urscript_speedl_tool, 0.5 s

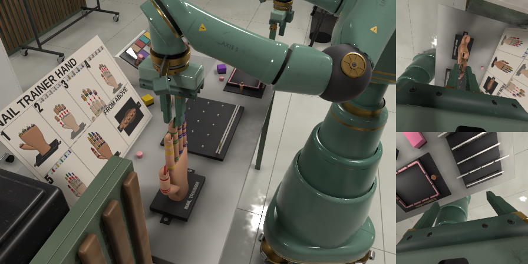R 311 586 1208, 0 100 0, 49 0 87, 110. L -45 424 519, 0 100 0, -94 0 34, 16. Base. Camera 693, 1 67 75, 100 -1 0

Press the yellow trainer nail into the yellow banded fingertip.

speedl(in_tool([0.000, 0.000, 0.000, 0.00, 0.00, 0.00]), a=5) # right
rq_move(0) # right
speedl(in_tool([-0.005, -0.001, -0.056, 0.00, 0.00, 0.00]), a=5) # left
rq_move(219) # left
set_base([0.000, 0.000, 0.000])
